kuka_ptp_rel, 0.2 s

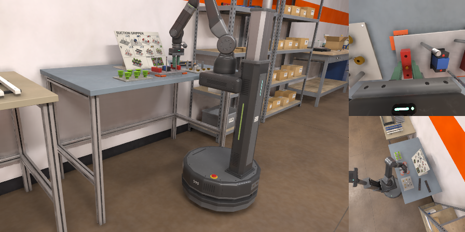R joints -28 34 114 0 32 29, 400 110 900, 0 0 -100, 1 100 0, 23. Torso joints 490. Base. Camera -880 1415 1153, 66 -68 -33, -70 -71 5

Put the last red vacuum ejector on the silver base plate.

PTP_REL {A1 0.07, A2 0.67, A3 0.05, A4 0.01, A5 -0.72, A6 -0.08}
GRIP(0.0)
